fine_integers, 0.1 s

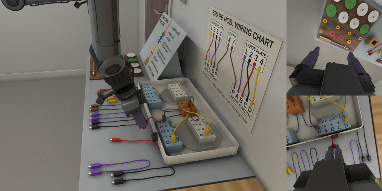R 182 -461 99, 36 -10 -93, -27 -96 0, 11. L 214 239 215, 0 0 -100, 0 -100 0, 94. Base. Camera -61 -1012 589, 35 77 -54, 91 -40 1
18205,-46120,9885,30093,-4213,5754,1071,21442,23855,21514,31415,-1,-1,9400,0,0,0

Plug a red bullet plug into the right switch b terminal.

20467,-46799,10060,29249,-3372,8961,0,21445,23849,21514,31416,-6,1,9400,-3,-1,-1
